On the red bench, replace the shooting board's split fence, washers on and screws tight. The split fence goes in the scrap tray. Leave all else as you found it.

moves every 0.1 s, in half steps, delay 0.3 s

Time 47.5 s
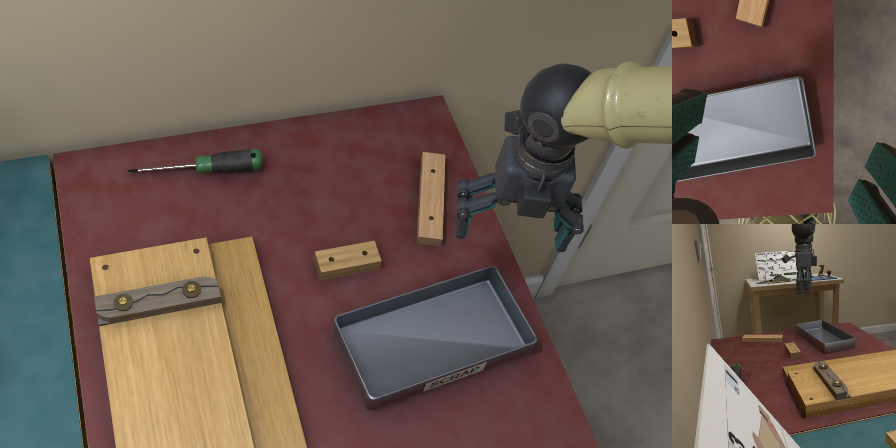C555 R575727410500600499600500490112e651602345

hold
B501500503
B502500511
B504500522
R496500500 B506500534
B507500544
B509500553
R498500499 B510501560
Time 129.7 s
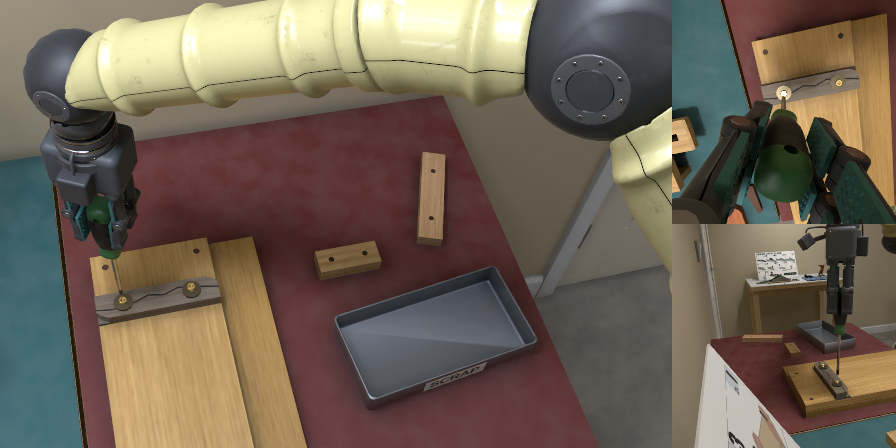C555 R453712396500600500598500478031e555601359

R500500500500530500500
hold
hold
R501510498500514500500e501504506
R500522497500526500500e495510504
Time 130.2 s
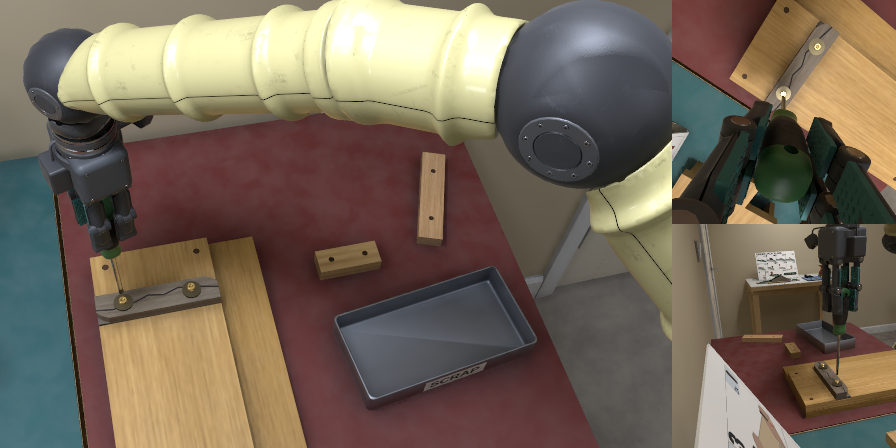C555 R453712396500600500555500417031e549599348

R498526499500520500500
R498522499502500501500
R501512498502454501500
R503508500500412500500
R502508504498392499500e532514569
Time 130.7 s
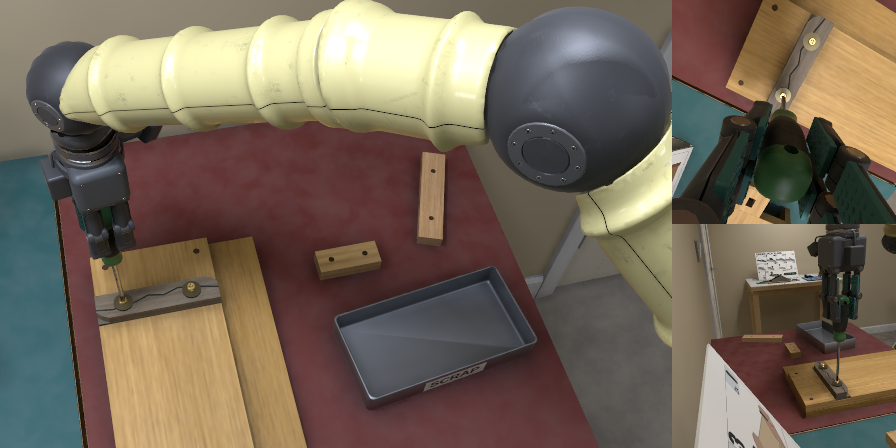C555 R453717396500600500545500410031e548601348

R501508506497390498500e534518573
R500508503498392499500e530520568
R500508500500390500500e529522563
R500508500500390500500e527526561
R500508500498390499500e526530560
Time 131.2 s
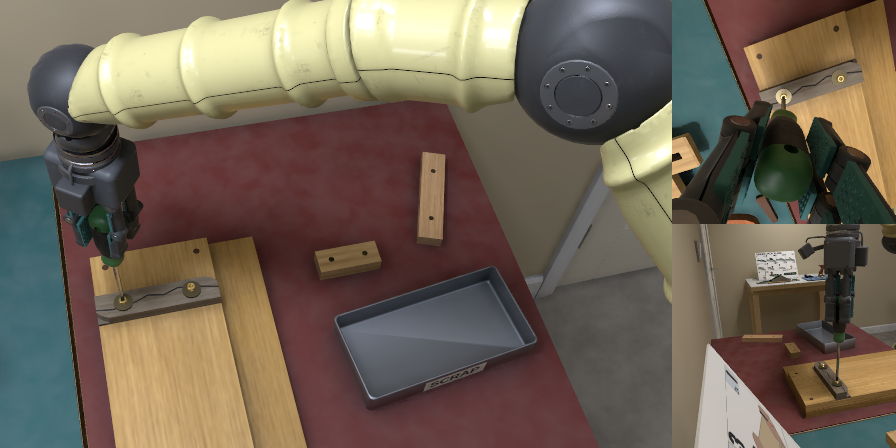C555 R453717396500600500597500476031e554602360

R500508503498388499500e526534560
R500508503498390499500
R502508501498390499500
R500508500498390499500e520538551
R500508500498390499500e518542550
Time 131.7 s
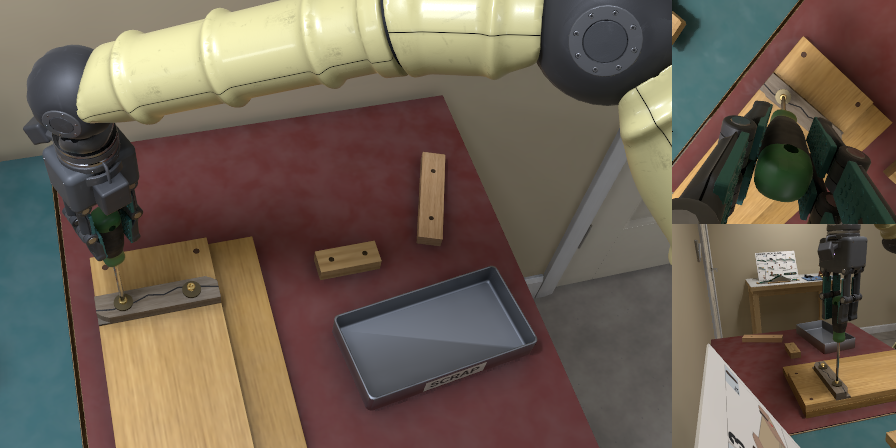C555 R453717396500600501570499572031e561608375

R500508503498390499500e516542546
R499508502498388499500e514544542
R500508500498390499500e514542539
R500508500500390500500e514538535
R500508500498390499500e513540534
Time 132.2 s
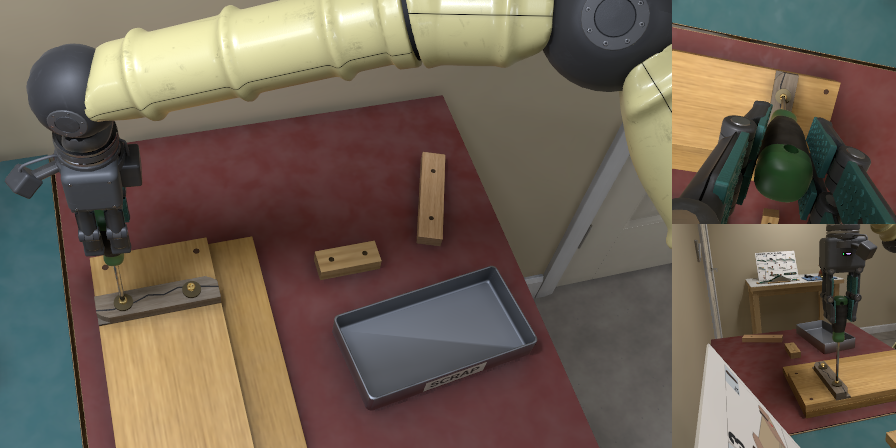C555 R453717396500600501473499596031e566617387

R500508500498392499500e511540530
R502508501498392499500e512538528
R502508501498394499500e511536525
R502508501498394499500e510536524
R500508500498396499500e507536522
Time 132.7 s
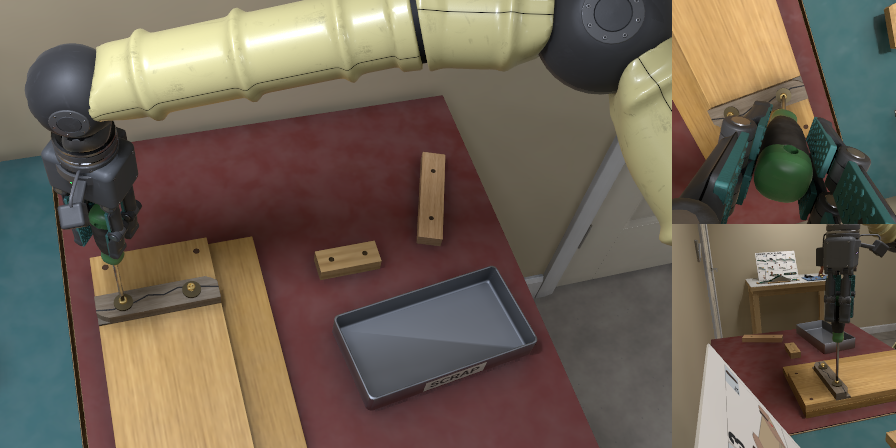C555 R453716396500600501403500526031e569627395

R500508500498394499500e506534519
R500508500498394499500e506534519
R502508501500396500500e506534519
R502494501498434499500
R502472501498492499500
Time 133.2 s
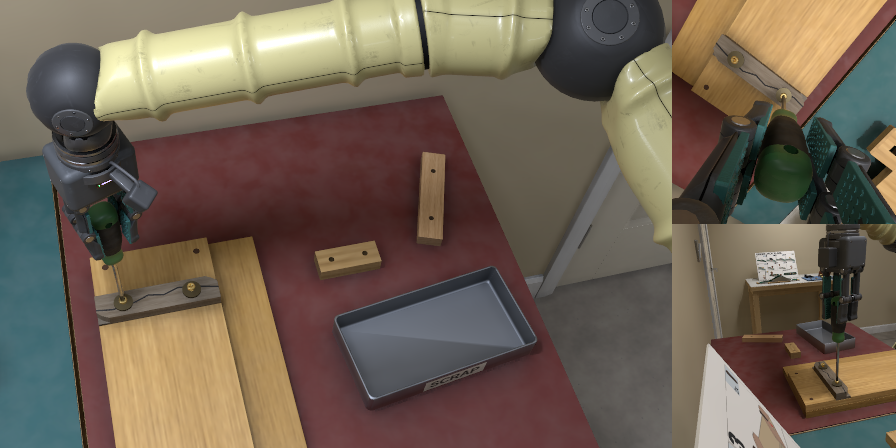C555 R453716396500600501426500432031e571635401

R500466500500544500500
R501480496500578500500e499472487
R500496497500596500500e497478488
R499500502500600500500
R500500500500600500500
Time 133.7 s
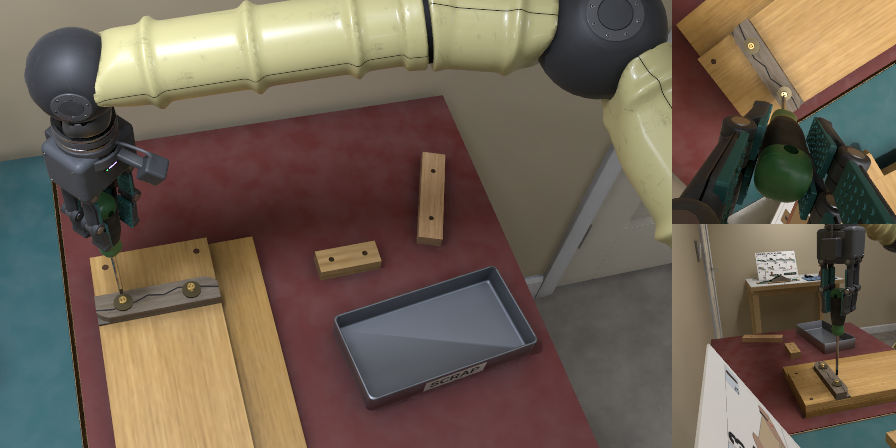C555 R453712396500600500436500423031e572635401

R501496498500600500500e496472482
R501496498500600500500
R502500501500600500500e494472481
R500500500499600502500
R500498500499600502500
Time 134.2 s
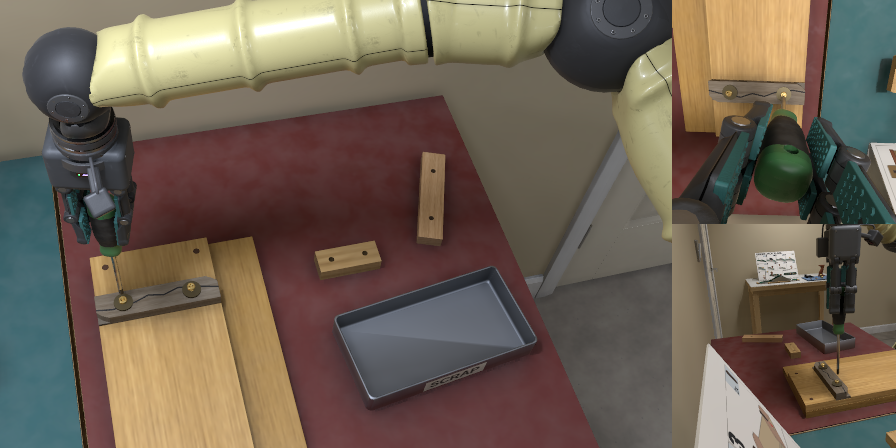C555 R453712396500600500400500508031e571628397

R500496500500600500500e490470473
R500498500500600500500
R498500499500600500500
R500498497500600500500e486472468
R501496498500600500500
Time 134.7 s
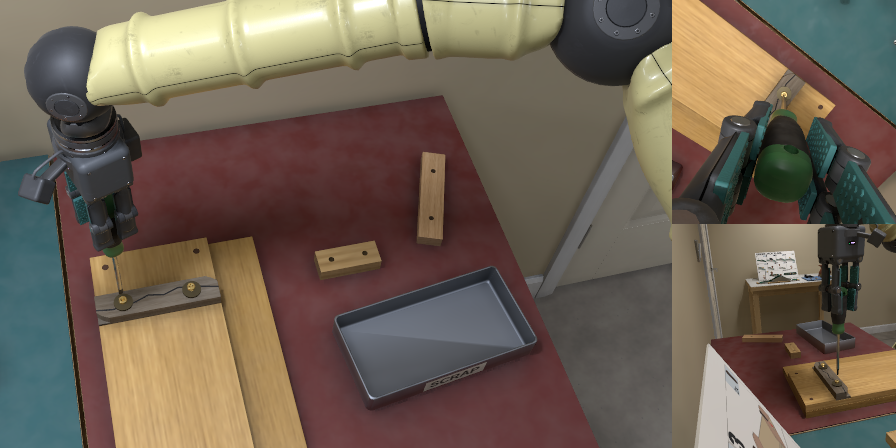C555 R453712396500600500450500587031e569619391

R502498501500600500500
R500498500500574500500
R498498499500532500500
R500500500
hold
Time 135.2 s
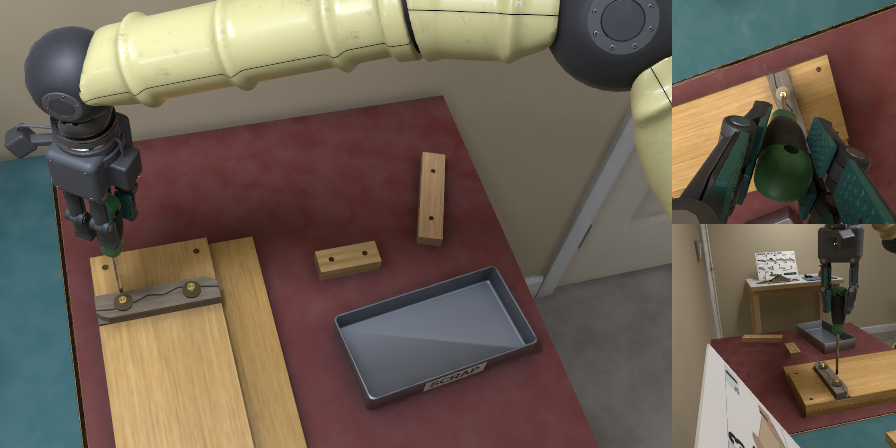C555 R453712397500600500540500592031e565611381

hold
hold
R501510498500510500500
R501524498500518500500
R501526498500514500500e495510504
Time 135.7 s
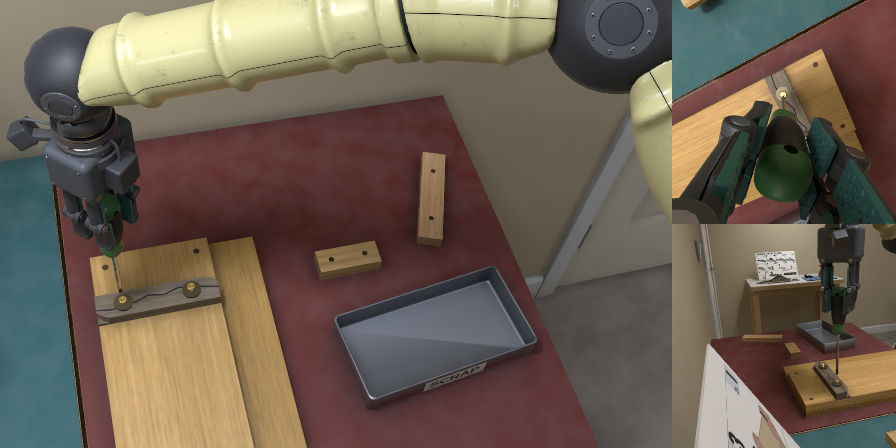C555 R453712397500600500547500588031e564610379

R498520499500498500500
R500512500499456502500
R498508499500416500500
R497508500500400500500e515536540
R497508500498396499500e517540544
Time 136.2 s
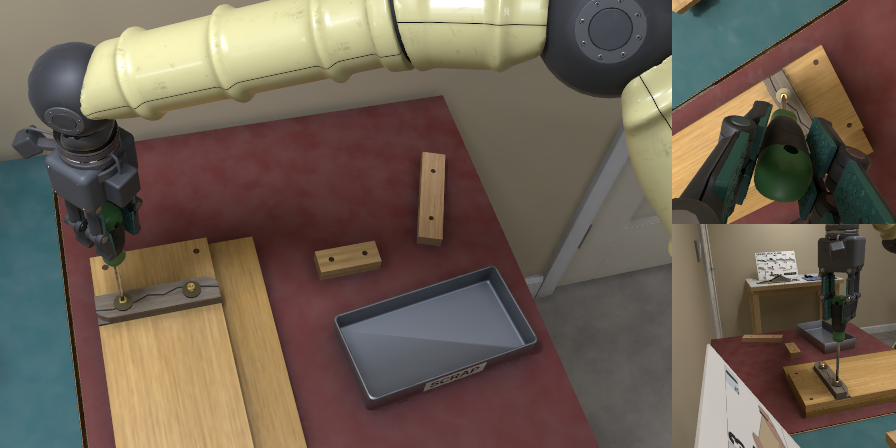C555 R453716396500600500553500585031e563611379

R500508500497396500500e519538543
R500508500497394500500e518538540
R500508500497396500500e515540538
R498508499497394500500e514540535
R500508497497396500500e512538531
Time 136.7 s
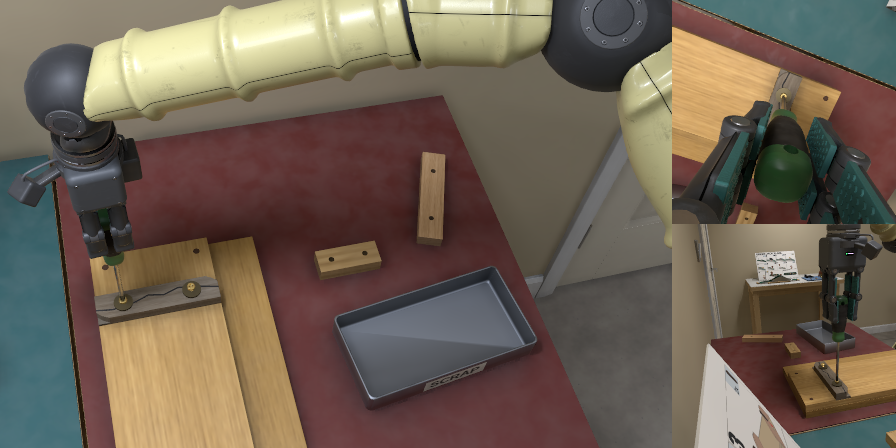C555 R453716396500600501457499590031e566619388

R501508498497396500500e511538530
R501508498497396500500e510536527
R501508498498394499500e509538526
R501508498498394499500e507540525
R500508500498396499500e507538522
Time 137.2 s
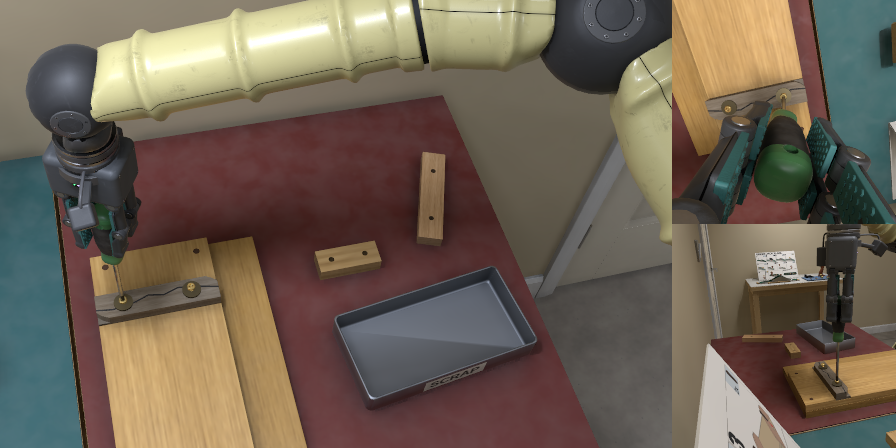C555 R453716396500600501401500514031e569627396

R500508500498396499500e506534519
R502508501498396499500e506534519
R502508501498396499500e506534519
R502504501498404499500e504530515
R500486500498454499500
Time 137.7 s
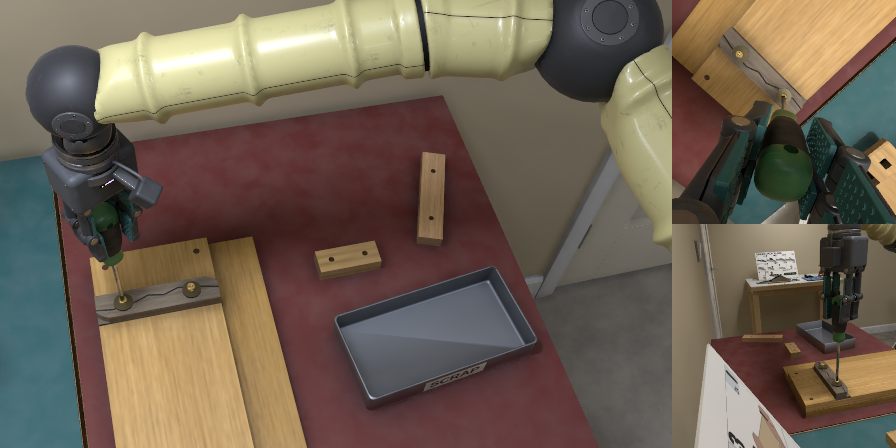C555 R453716396500600501435501424031e571635401

R500468500497516500500
R501468498497562500500
R501486498500590500500e497472488
R500498500500600500500e494478488
R499500502500602500500
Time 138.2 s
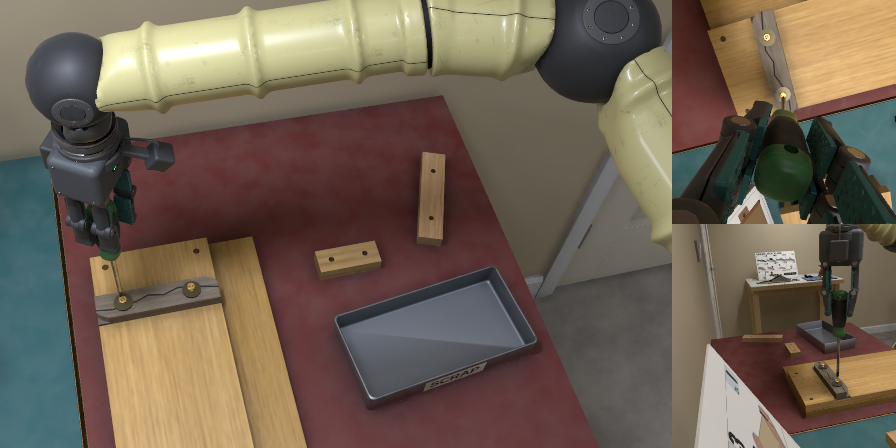C555 R453712396500600500465499406031e573638403

R500498500500602500500
R501496498500602500500e494474484
R501498498500602500500
R500502500499604502500
R501498498499604502500e493468478
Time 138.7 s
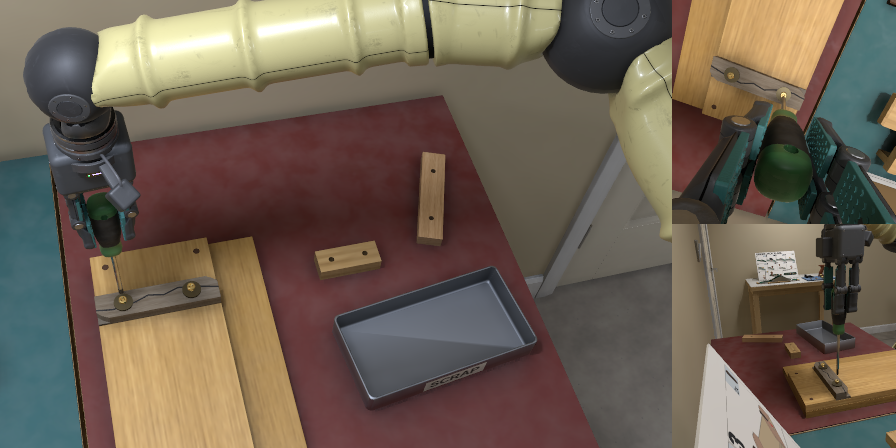C555 R453712396500600500403500475031e571630398

R501496498498606499500
R500498500498608499500e488468472
R498500499500608500500
R500498500500608500500e489466467
R501498498500608500500
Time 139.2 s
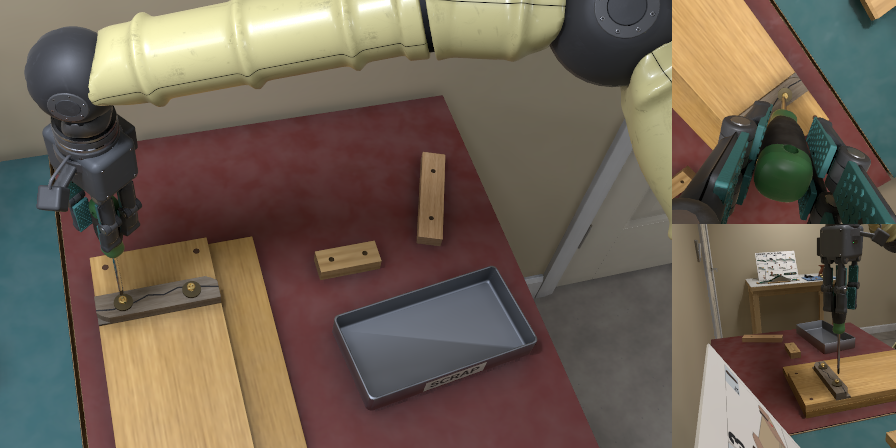C555 R453712396500600499428500569031e570622393

R500498500500608500500e487468463
R501498498500606500500
R501498498500608500500
R500498497500608500500e480472456
R500498500500608500500
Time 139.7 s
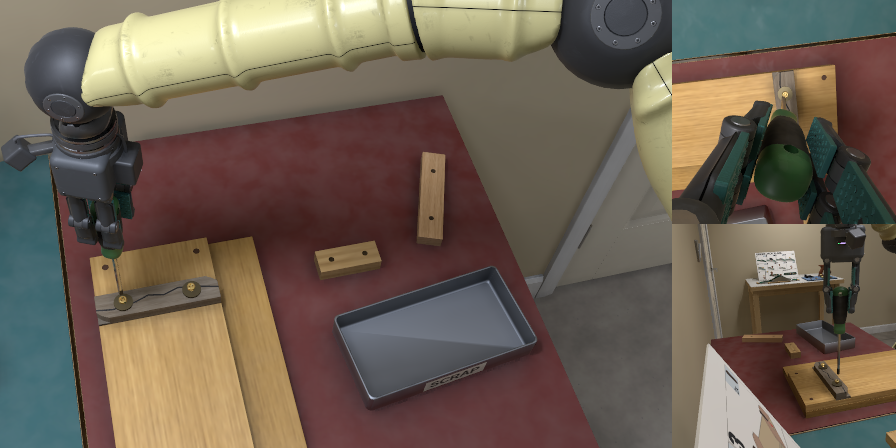C555 R453712396500600500524500597031e566612383

R500498503500610500500
R500498500500608500500e477476449
R500498497500608500500
R501500498500578500500
R500498500500532500500
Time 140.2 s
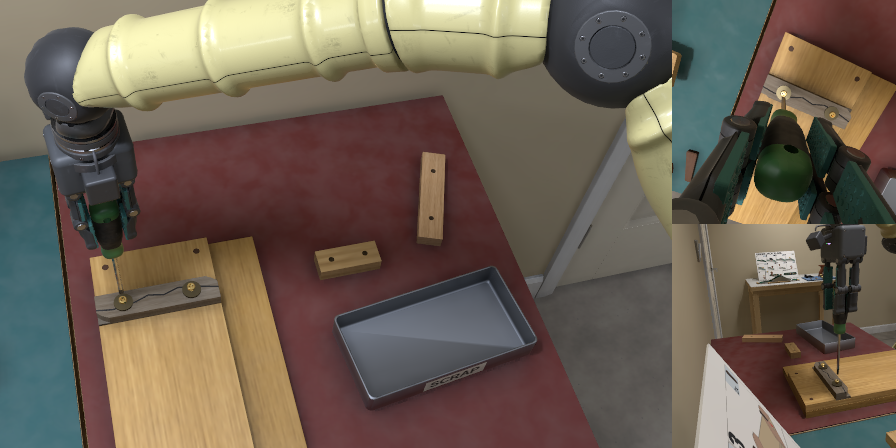C555 R454712396500600500592500538031e560604370

R502500501500508500500
hold
hold
R500498497500500500500
R498498499500504500500
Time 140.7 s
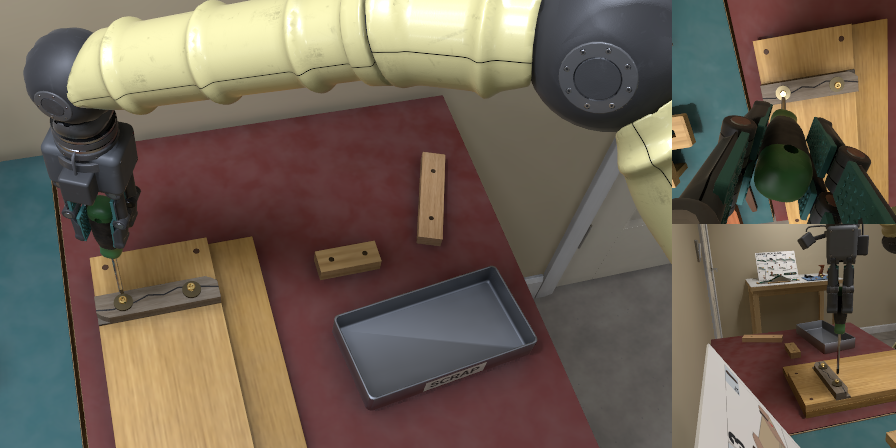C555 R454712396500600500598500482031e557601362

R500506500500514500500
R499518502500528500500
R499526502500526500500
R500524500
R501516498500474500500e507510522
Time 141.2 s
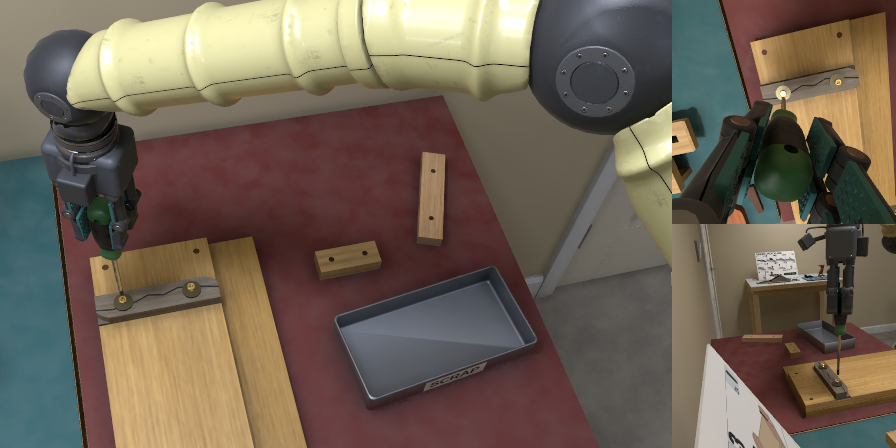C555 R454713396500600500597500474031e556601361

R501508498500426500500e521516547
R499508502500398500500e525524557
R499508504498392499500e527528559
R499508502497390500500e527530559
R500508500499388502500e526530556
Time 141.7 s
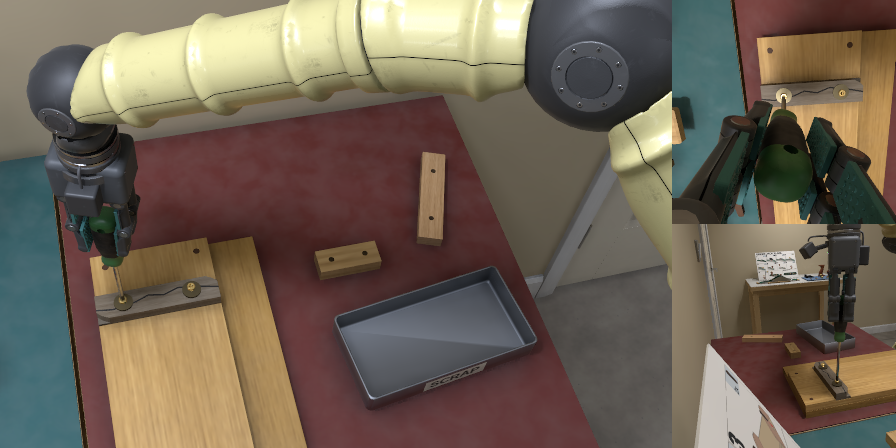C555 R453716396500600501600500502031e556603364

R498508499499388502500e525534555
R498508499497392500500e523538553
R500508500497390500500e522538552
R500508500497390500500e521540550
R500508500497390500500e519542546
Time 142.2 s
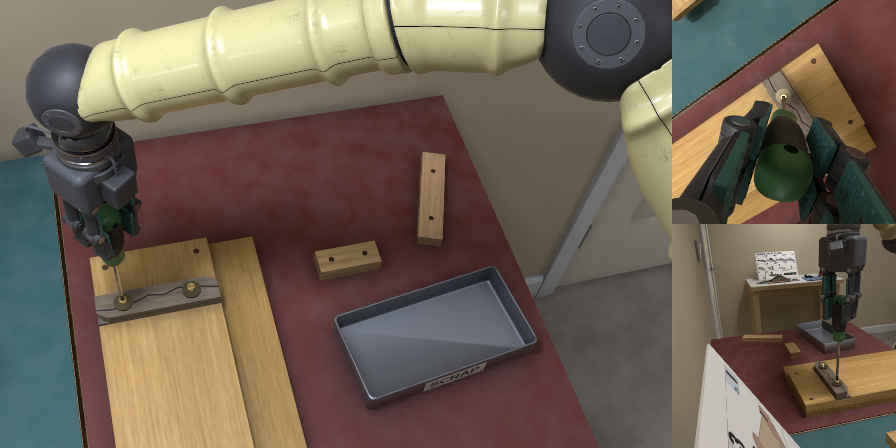C555 R453716396500600501549499587031e562611378

R500508500497388500500e519542543
R500508500497390500500e515540540
R501508498497390500500e515540538
R501508498497392500500e514540535
R501508498498392499500e511542533
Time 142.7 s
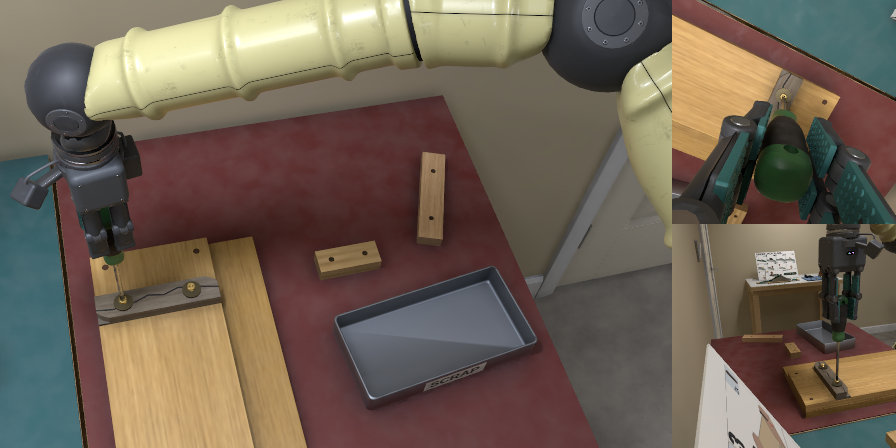C555 R453716396500600501449499586031e567620389

R500508500498394499500e509540529
R500508500498396499500e509538526
R500498500497424500500
R500478500497478500500
R500464500497534500500
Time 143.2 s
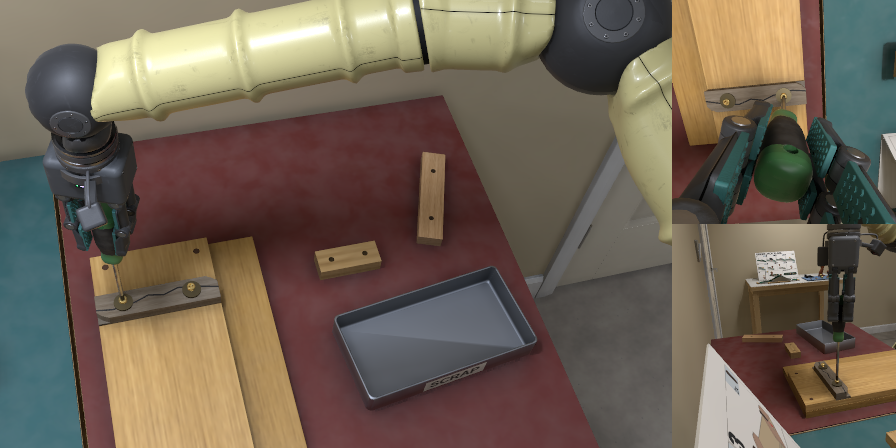C555 R453716396500600501401500511031e570629397

R502474497500576500500e500470483
R502492497500598500500e494472481
R500500500500604500500e492470477
R499500502498608499500
R498498499498608499500
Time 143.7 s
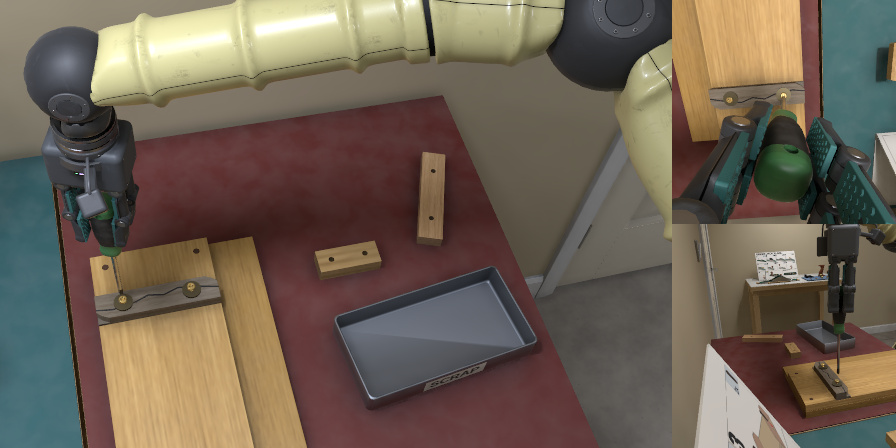C555 R453712396500600500402500519031e571627397

R500496497500608500500e489466470
R500498500502608501500
R502500501500608500500
R500498500500608500500e487468463
R500498497500608500500
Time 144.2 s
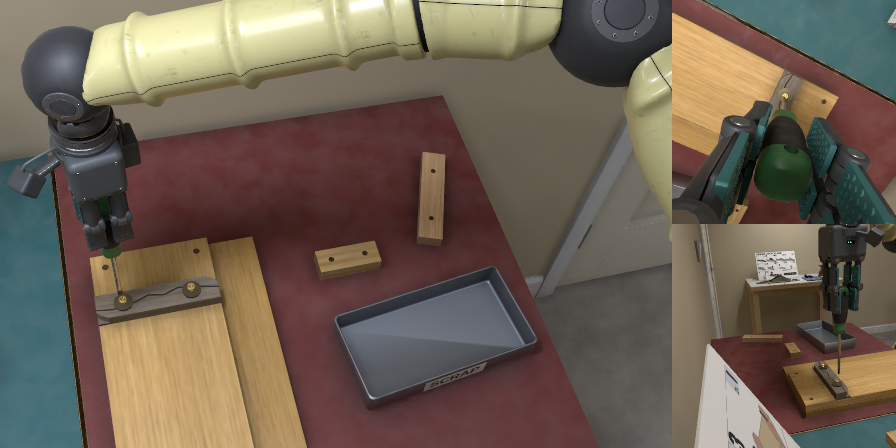C555 R453711396500600500457500590031e568618389

R501498498500608500500
R501498498500610500500e483470456
R501498498500610500500
R500498500499606502500
R498498499499606502500
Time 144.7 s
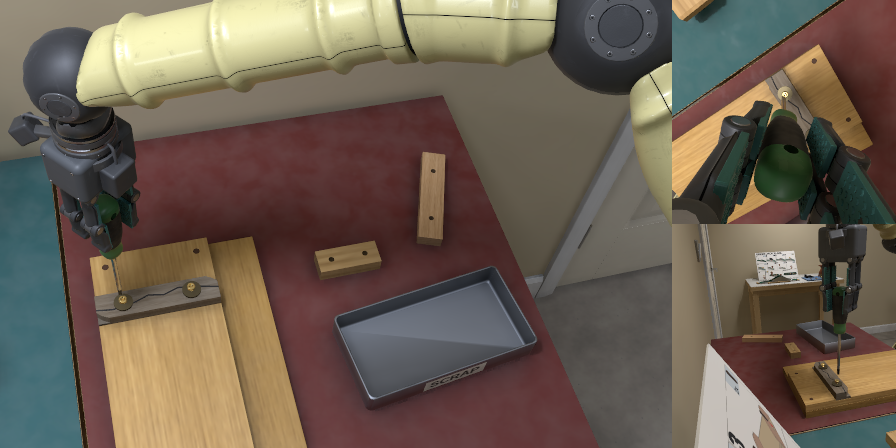C555 R453712396500600500556500583031e564609378

R500498500500608500500e474480447
R500498500500608500500
R501500498500608500500
R501500498500608500500e471488445
R500498500500608500500
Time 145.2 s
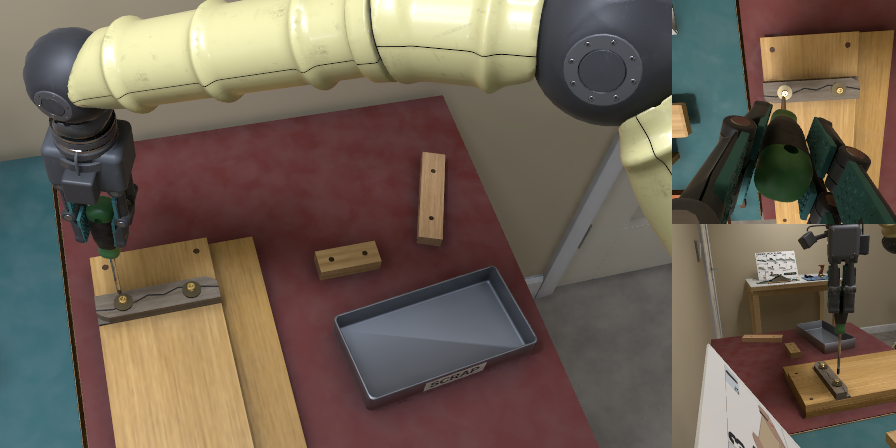C555 R453711396500600500598500482031e558602364

R500498500500606500500
R500498500500590500500
R500498497500548500500
R501500498
hold
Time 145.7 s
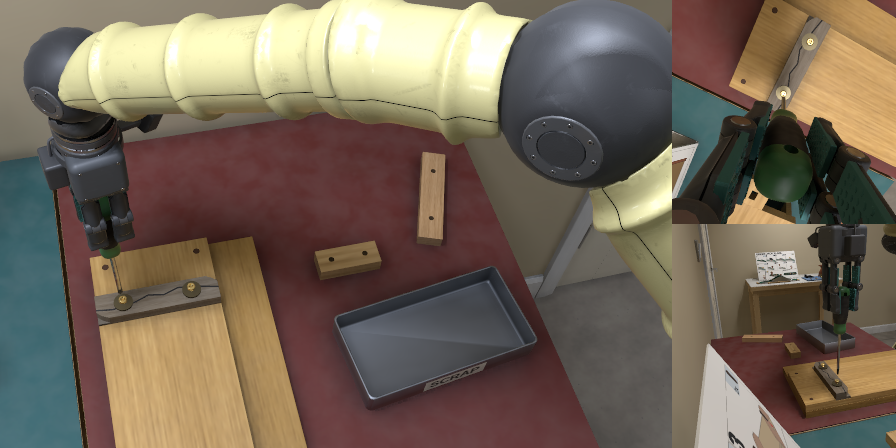C555 R453711396500600500536500407031e550599348

R502500501500500500500
Re504500508
hold
R500502500500506500500e508502520
R499514502500522500500e502506518
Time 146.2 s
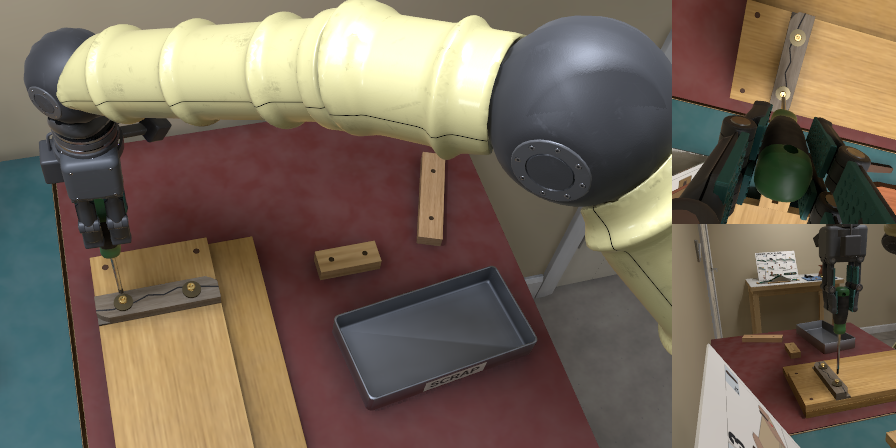C555 R453712396500600500523500403031e548599344

R500524503499528502500
R500526500499516502500
R500518500500488500500
R500508500500440500500
R502508501500404500500
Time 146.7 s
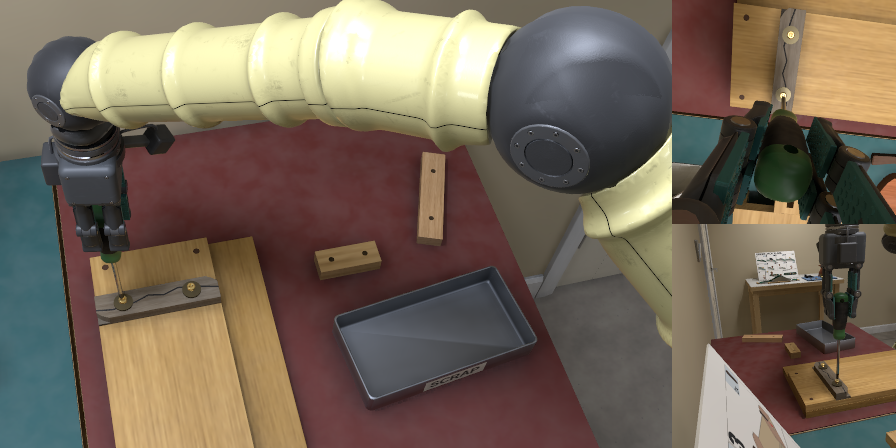C555 R453715396500600500510500401031e548600347

R500508503498392499500e531514566
R500508503500390500500e533518570
R500508503500390500500e531520567
R499508502500394500500e527522561
R499508502500400500500e520518544
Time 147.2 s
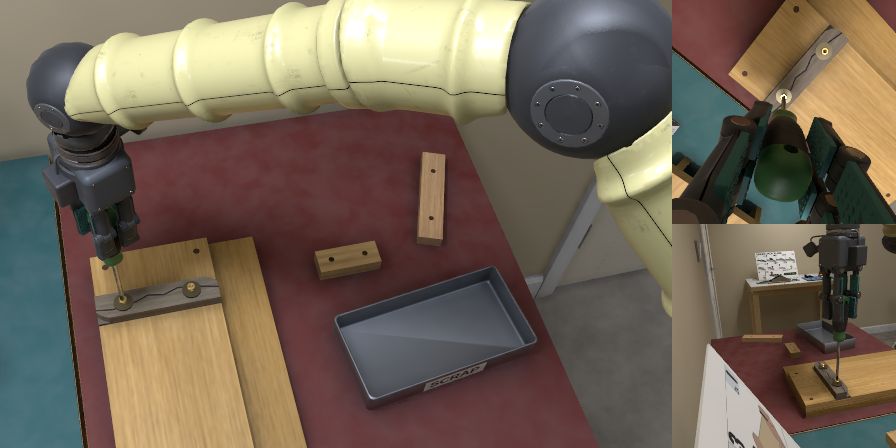C555 R453716396500600500572500431031e552602356

R500508500499408502500e516516536
R500508500500404500500e519522543
R498508499500394500500e520528551
R499508502498390499500e523532553
R500508500497390500500e523536553
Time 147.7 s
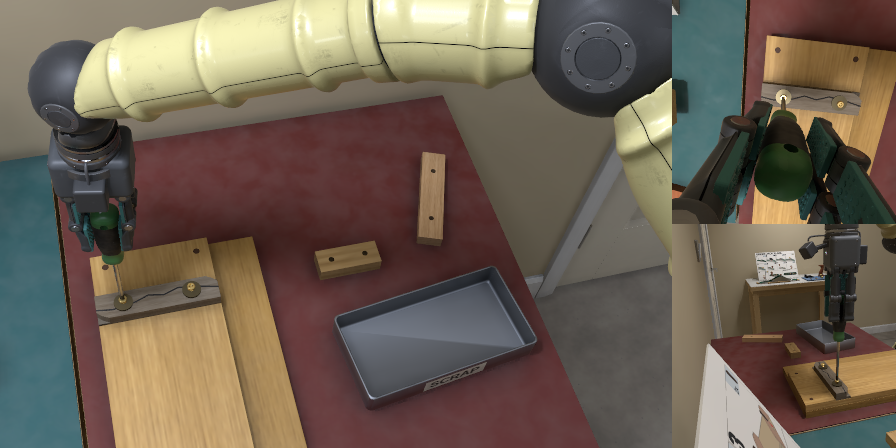C555 R453716397500600500600500509031e559606369

R502508501497390500500e523536551
R500508500500390500500e520538548
R500508500500390500500e517538544
R500508500498388499500e515540540
R502508501498390499500e515542540
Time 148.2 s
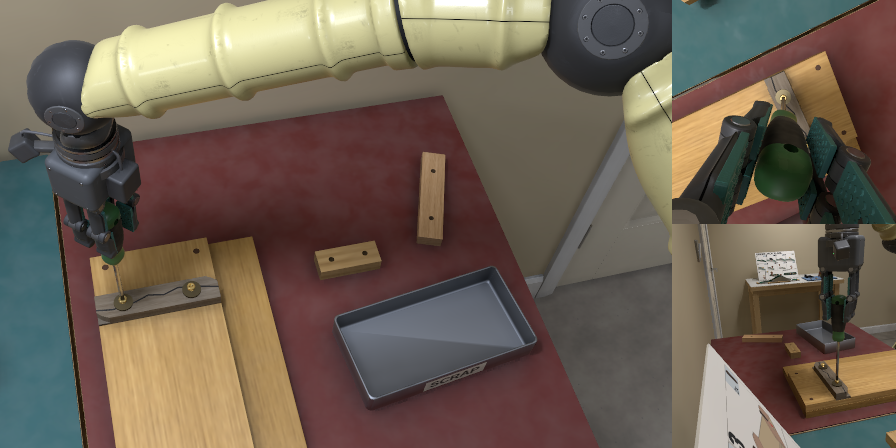C555 R453716397500600500534500594031e564613382

R502508501500390500500e513538537
R502508501500390500500e513538534
R500508500500390500500e511538530
R500508500500392500500e509536526
R500508500500394500500e508534523
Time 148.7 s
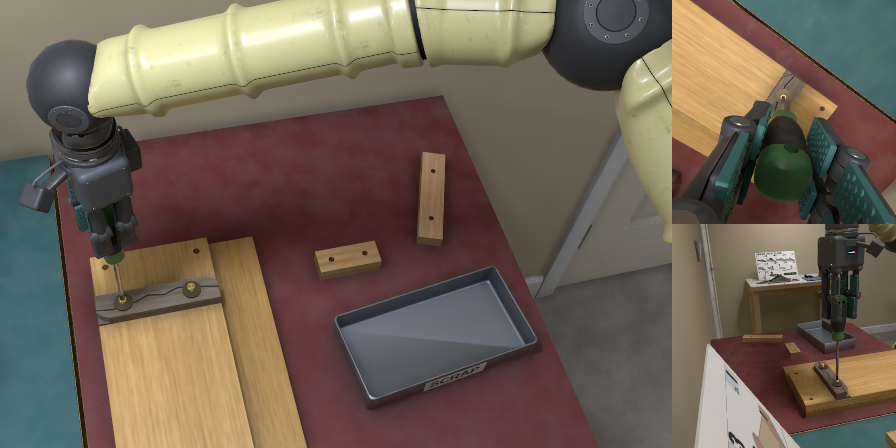C555 R453716396500600500435500576031e568623392

R500508500500394500500e508536523
R502508501500396500500e508536523
R502494501500432500500
R500472500498492499500
R500466500498544499500
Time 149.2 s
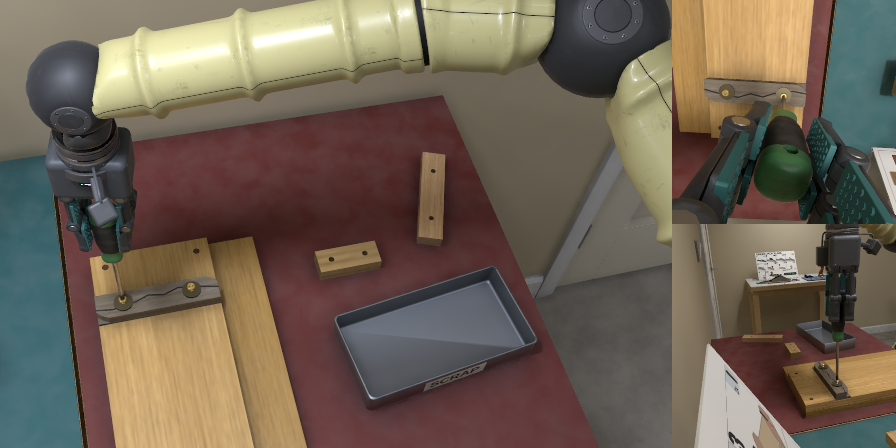C555 R453716396500600501400500496031e570631398

R500480497500580500500e499470484
R501494498500596500500e496474485
R500500500500598500500
R500500500500598500500
R501498498500600500500e493472478
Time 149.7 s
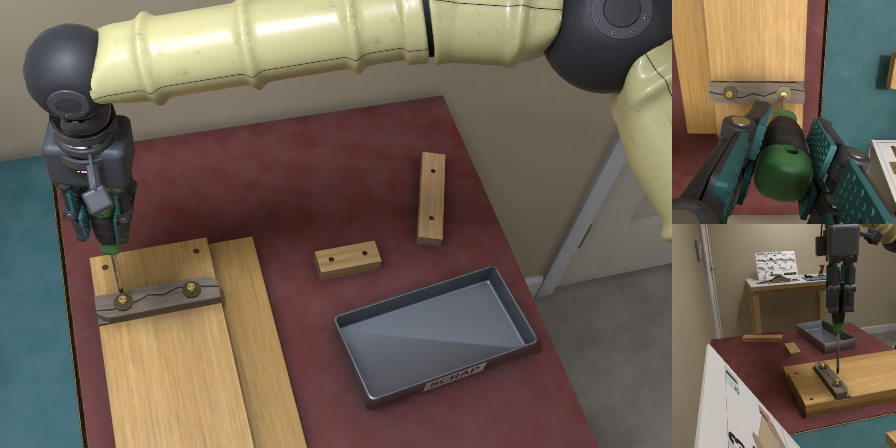C555 R453711396500600500401500510031e571629398

R501496498500600500500
R500500500500602500500
R500498500500600500500e488470472
R498498499500598500500
R500498500500600500500
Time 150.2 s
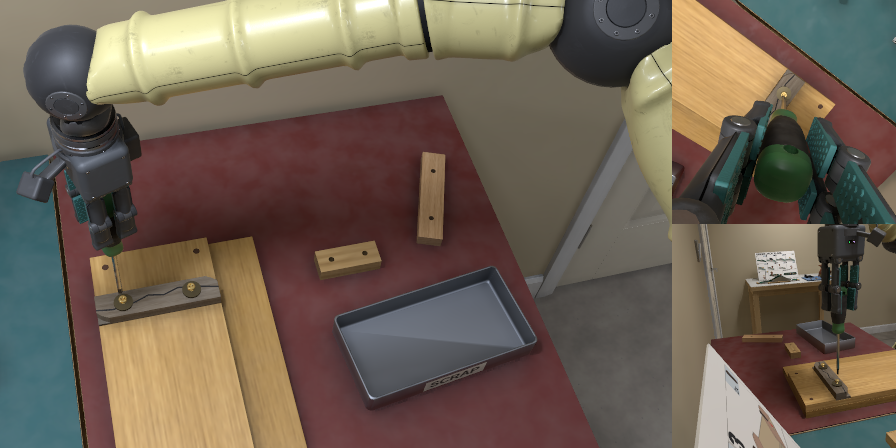C555 R453711397500600500451500587031e569621391

R500498500499602502500e487470466
R501498498500600500500
R502500501498600499500
R500498500500600500500e484474461
R498498499500598500500
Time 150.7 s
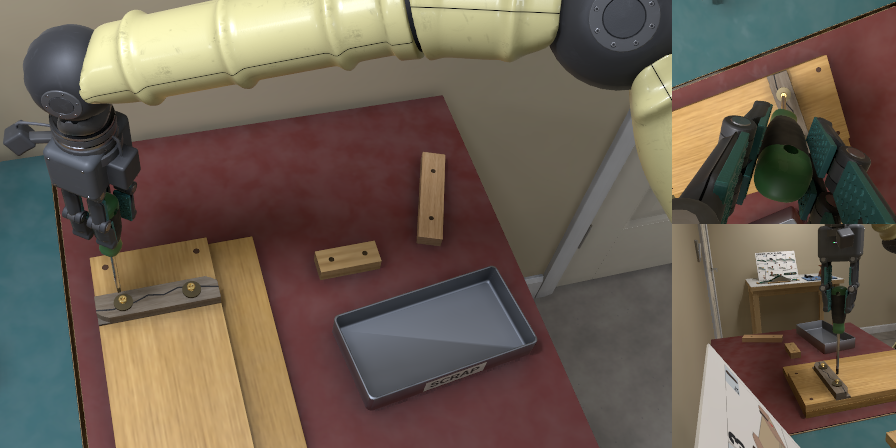C555 R453711397500600500536500593031e566612382

R500498500500572500500
R501498498500532500500
hold
hold
R500502500500500500500
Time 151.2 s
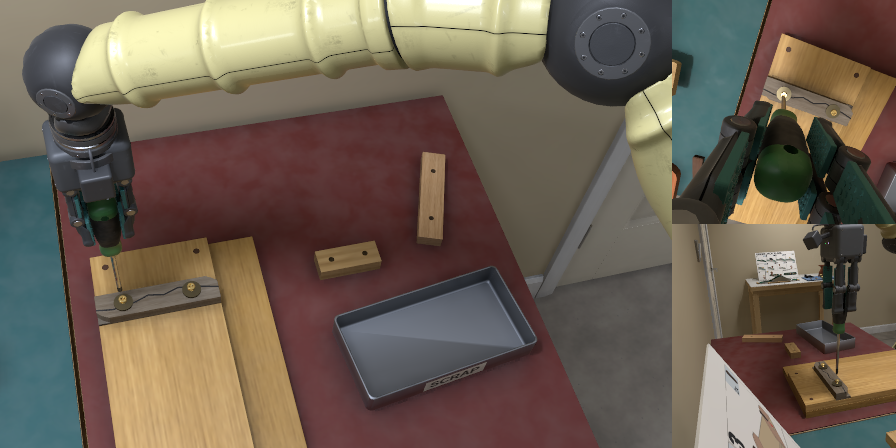C555 R453711397500600500595500532031e561606372

R500512497500506500500
R501522496500512500500
R502526497
R500522500500496500500
R500512500500458500500e509516526
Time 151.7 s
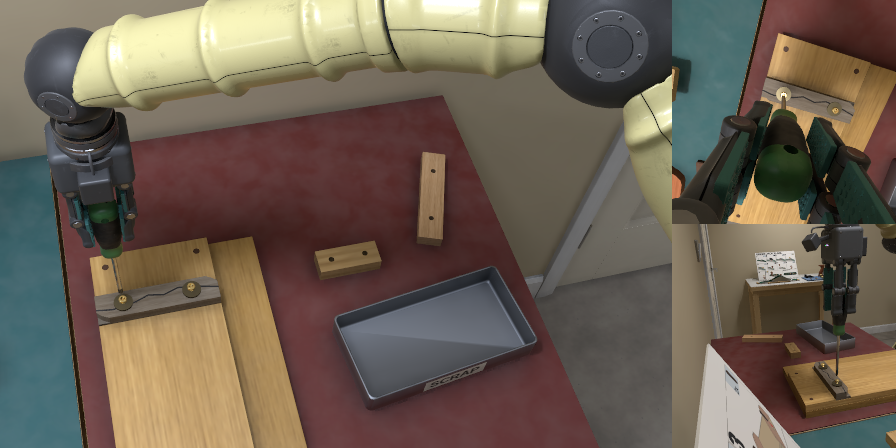C555 R453713396500600500597500526031e560605371

R500508500500422500500e517526542
R500508503500406500500e521530547
R500508503500400500500e521534550
R499508502500400500500
R499508502500402500500
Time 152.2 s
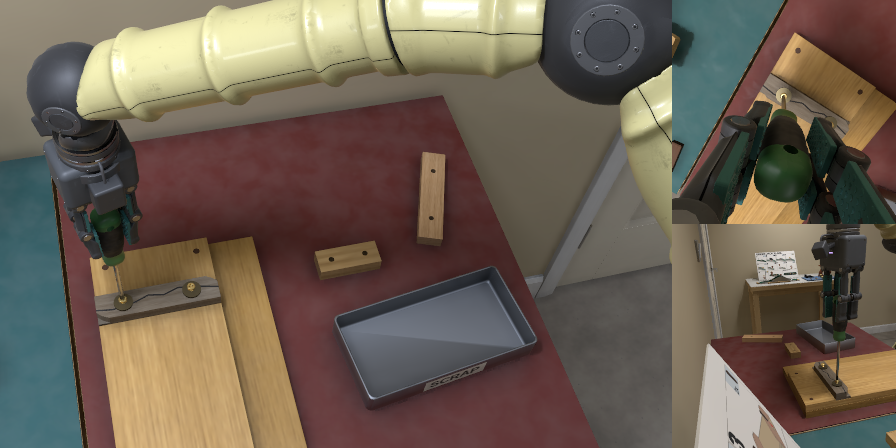C555 R453716396500600501581499559031e561608375

R499508502499400502500
R499508502499400502500e517536542
R500508500500402500500e515540540
R500508500500402500500e513538537
R500508500497400500500e513538534
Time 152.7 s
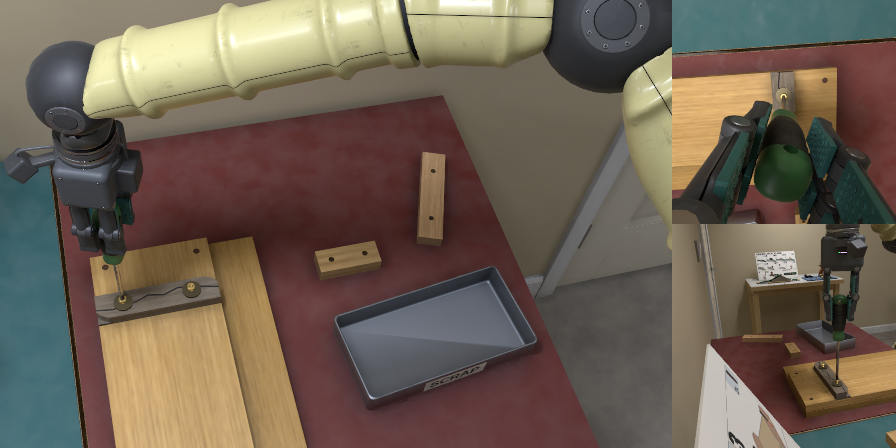C555 R453716396500600501499499600031e565616385

R500508500497402500500e511536530
R500508500500402500500e509536529
R498508499500400500500e509536526
R500508500498402499500e507534522
R500508500498402499500e508534523
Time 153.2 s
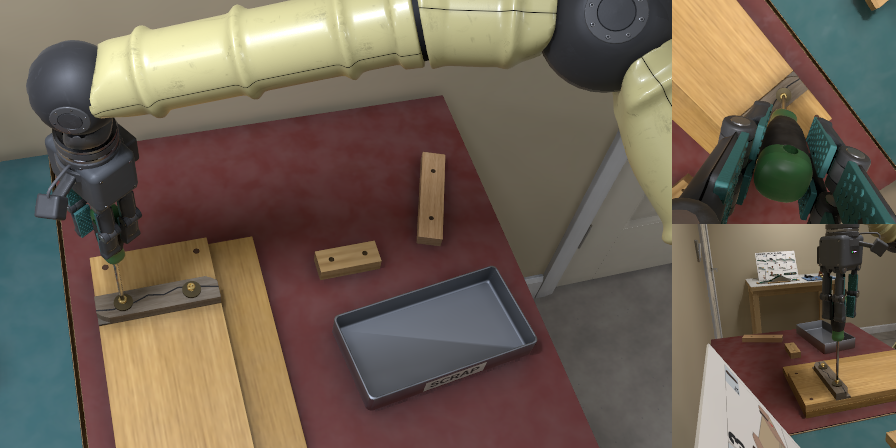C555 R453716396500600501425500566031e569625394

R500508500498400499500e508536523
R500508500500406500500
R500508500498444499500
R500508500498480499500
hold
